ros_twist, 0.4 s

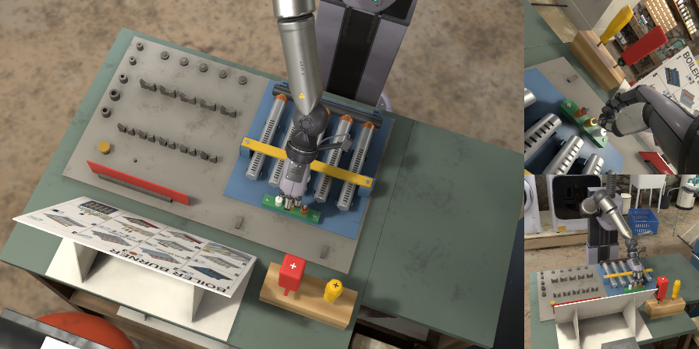R 591 2 102, 0 0 -100, 100 2 0, 9, tips 13 29 104, 20 48 105, 5 53 105, -9 36 47. Base. Camera 1070 61 1344, -37 -11 -92, -33 94 3

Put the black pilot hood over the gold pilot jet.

twist: {linear: {x: 0.001, y: -0.001, z: -0.004}, angular: {x: -0.02, y: -0.01, z: 0.00}}
gripper: {position: 0.000}
thumb: {thumb_x: 0.000, thumb_y: 0.000, thumb_z: 0.000}
index: {index_x: 0.000, index_y: 0.000, index_z: 0.000}
middle: {middle_x: 0.000, middle_y: 0.000, middle_z: 0.000}
ring: {ring_x: 0.000, ring_y: 0.000, ring_z: 0.000}
cmd_vel: {linear: {x: 0.000, y: 0.000}, angular: {z: 0.000}}
